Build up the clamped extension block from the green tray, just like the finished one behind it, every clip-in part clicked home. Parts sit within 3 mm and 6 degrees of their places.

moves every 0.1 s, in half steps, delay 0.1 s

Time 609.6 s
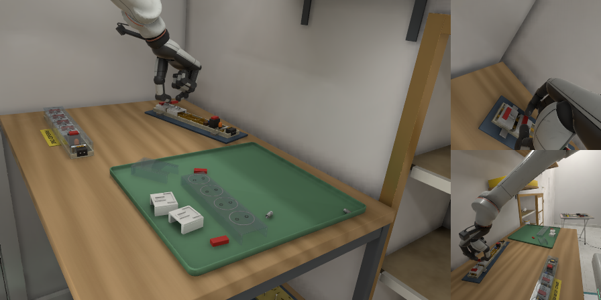C522 R466577528502600491567505574010t524544654i525587657m509564589r486561579l469559572e394467430

R499502497498504508500
R499506497
R499506497
R500504496
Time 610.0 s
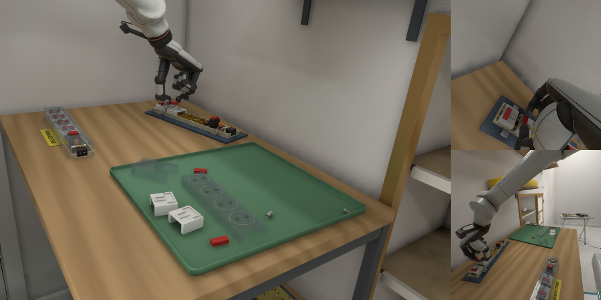C522 R466578528498599490568509573010t524544654i525587657m509564589r486561579l469559572e395467431

R503500495
R504500493
Rt502506498i501494497
R500500496
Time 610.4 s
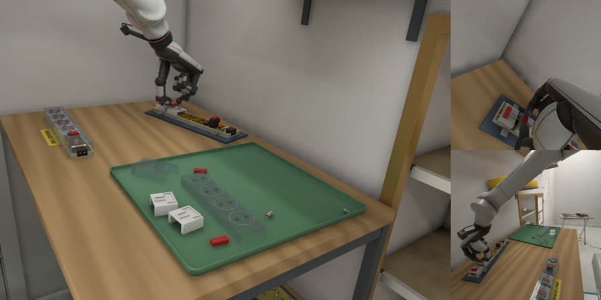C522 R467579527498599490568509573010t524544654i525587657m509564589r486561579l469559572e395468431

R500500496
R501502498
hold
R500500500
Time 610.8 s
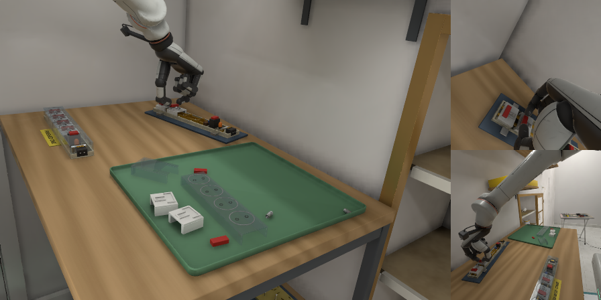C522 R467580527498599490568509573010t525544655i525587657m509564589r486561579l469559572e395468431

R501500498507500500500
R500500496514500499500
R500500493516500496500
R497500494515500495500
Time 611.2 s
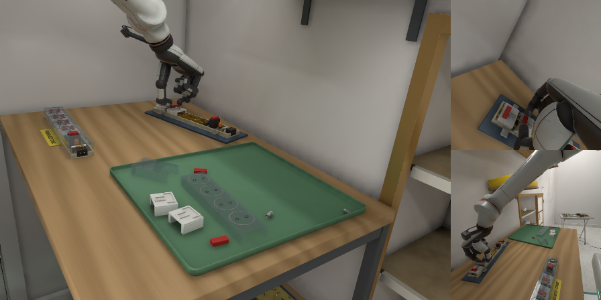C522 R467580527498600495568505573010t525544655i525587657m509564589r486561579l469559572e395467430

hold
hold
hold
R499498497t500503499i501497499
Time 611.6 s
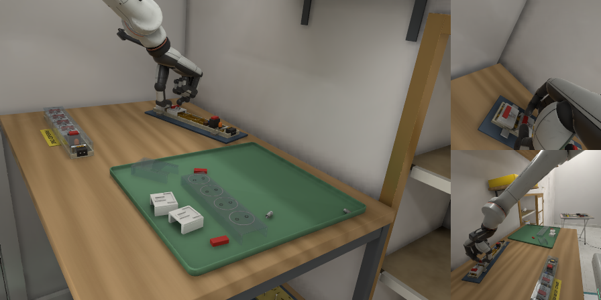C522 R467580527501600501568499573010t525544655i525587657m509564589r486561579l469559572e394466428

Rt501500500i500499500
Rt500499500i500501500
Rt500498500i499502500
Rt500497500i500503500
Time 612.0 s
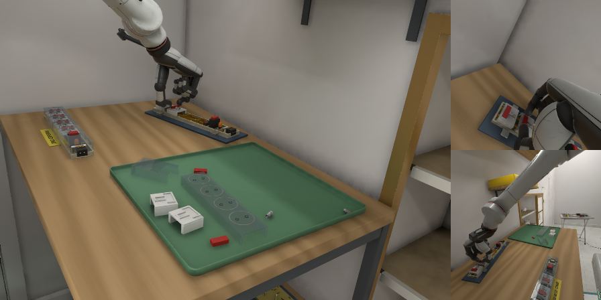C522 R467581527500600501568499573011t525544655i525587657m509564589r486561579l469559572e394466428

Rt500498500i500504500m500499506r500497504l501498504
Rm500498510r500498504l500498504
Rt499500500m500498511r500497509l501497508
Rm500500508r500499506l500499505
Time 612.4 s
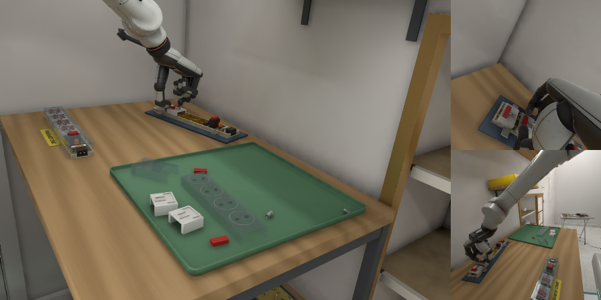C522 R467581527500600501568499573015t525541655i525592657m509562597r486559583l469557576e394466428

Rm500500505l501499503
R499494497m500500503r500500503l501500502
R499490497m500500502l501500502
R504482493r500500503l500500502
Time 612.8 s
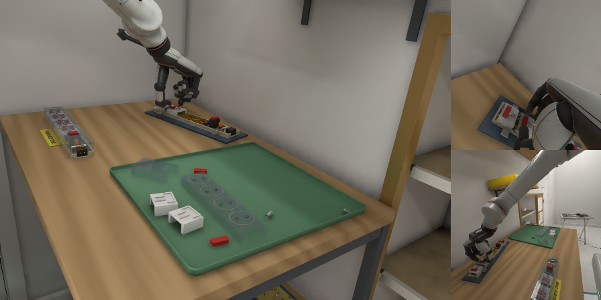C522 R467580527500600501568499573014t524541655i525592657m509561604r486558590l470556581e394465427

R514474485r500500503l500500503
R522470478
R524472475r500499502
R518480481
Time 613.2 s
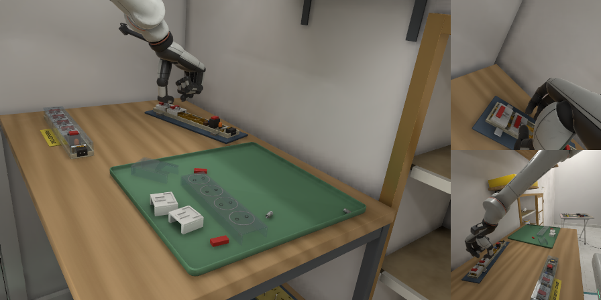C522 R471575524501600501568499573014t524541655i525592657m509562605r486558593l469556584e394464424

R509488489
hold
hold
R498498487500504500500t500503500i500497500
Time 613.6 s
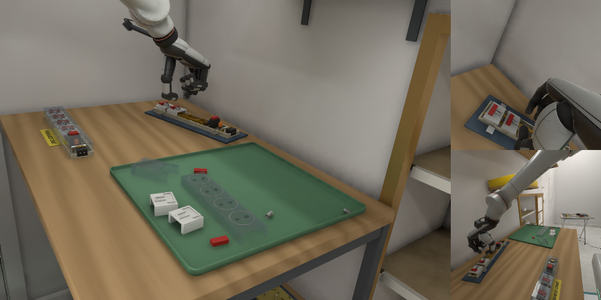C522 R472573522500600501568499573014t524541655i525592657m509562605r486557594l469556584e394464424

R501498470500510500500t500505500i500495500
R504496445501518498500i500495500
R505496420500528500500t500503500i501495500
R509496394500536500500t500502500i501496500
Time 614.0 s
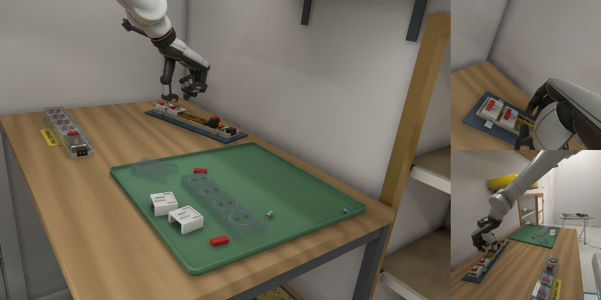C522 R473573514501600501575498566008t524546655i525587657m509562605r486557594l469556584e390461418

R510498379498542499500t500502500
R509498369497544501500t500503500
R508496371497544501500t500502499i500496498r500500499
R511496370497546501500t500501500i500499500
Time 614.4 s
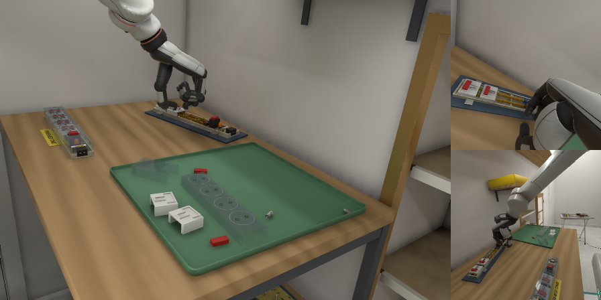C522 R475573488501600503592498539003t524549655i526584657m509562605r486557594l470556584e382456406

R510498372496546500500t500501499i500498499
R510498367495546501500t500500501i500501500
R511498370495544501500
R510498372495546501500
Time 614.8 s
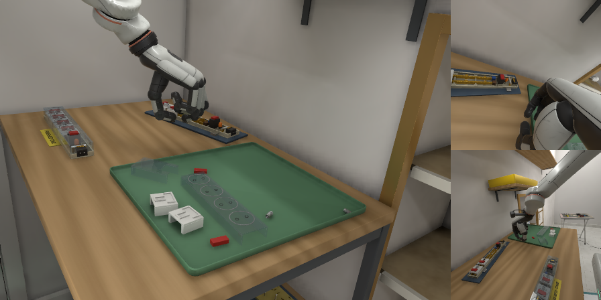C522 R477573461501600503600499507001t525550655i526583656m509562605r486557593l470556584e374454398

R511498370496546500500
R511498370496546500500
R510498372495546501500
R510498372495544501500
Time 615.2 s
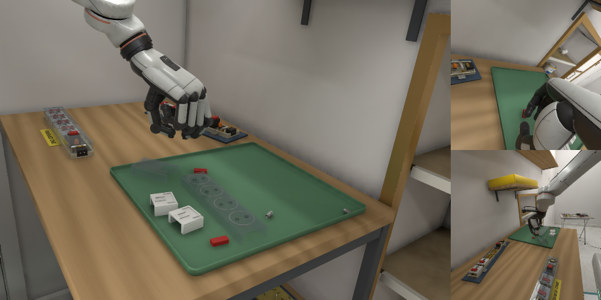C522 R480573436501600502597500477002t525549655i526583656m509562605r486557593l470556584e370454394

R510498372497544501500
R510498372497546501500
R510500372496546500500
R510502376495544501500
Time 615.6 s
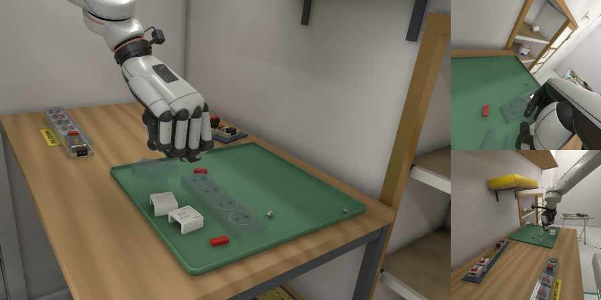C522 R482572405500600503582501443002t525549655i526583656m509562605r486557593l470556584e369454393

R509506385495542501500
R508512410496532500500
R503518435496524500500
R502518464496514500500
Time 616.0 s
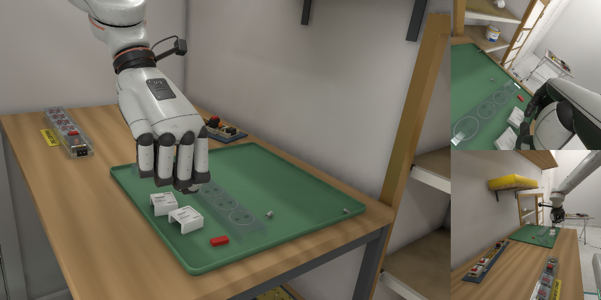C522 R484574383500600502564502423002t525549655i526583656m509562605r486557593l470556584e374454393

R502516485
hold
R498502499
hold
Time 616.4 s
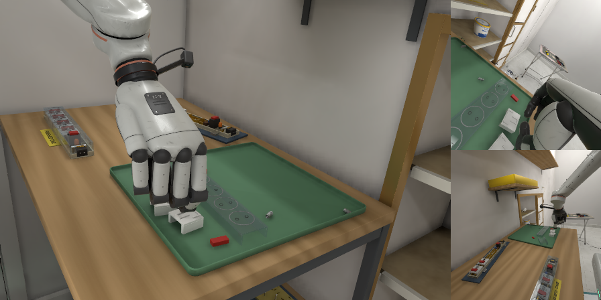C522 R484577380500600501561501421002t525549655i526583656m509562605r486557593l470556584e376454394

hold
hold
R500500500
hold
R501502503
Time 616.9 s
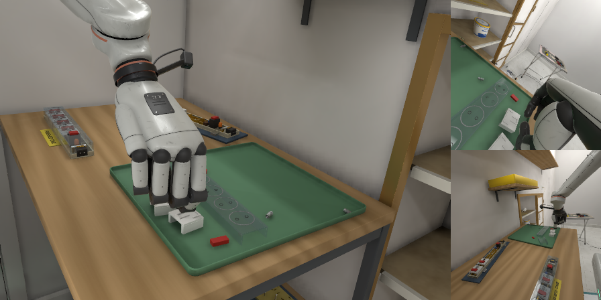C522 R484577380500600500561500421002t525549655i526583656m509562605r486557593l470556584e376454394

hold
hold
hold
R509504505
